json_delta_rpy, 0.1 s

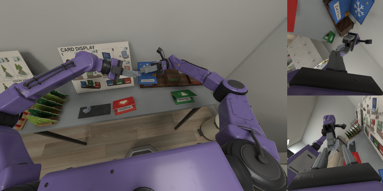R 537 -83 206, -32 94 9, 75 31 -58, 46. L 495 -19 221, 0 -88 -48, 63 -37 68, 3. Base. Camera 120 -11 577, 55 -9 -83, -16 -99 0

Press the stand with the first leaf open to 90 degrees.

{"left": {"grip": 0.00}}
